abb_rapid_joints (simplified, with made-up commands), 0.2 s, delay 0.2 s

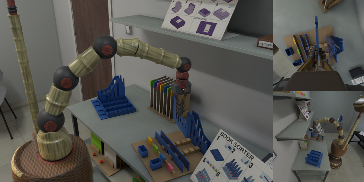R joints 10 26 19 69 0 66 -86, 707 -118 215, 1 -1 -100, 97 -25 1, 3. Torso joints 120. Base. Camera -27 -1064 917, 40 81 -44, 90 -44 -1
MoveAbsJ [9.9,25.6,19.2,68.6,-0.2,65.9,-85.6], v10, fine, tool0;
g_MoveTo 3.2;
Set_torso [119.6];
Set_base [0.0,0.0,0.0];

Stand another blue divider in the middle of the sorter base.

MoveAbsJ [1.6,19.8,22.2,75.7,0.2,61.6,-62.2], v300, fine, tool0;
g_MoveTo 0.0;
Set_base [0.0,-0.2,0.0];
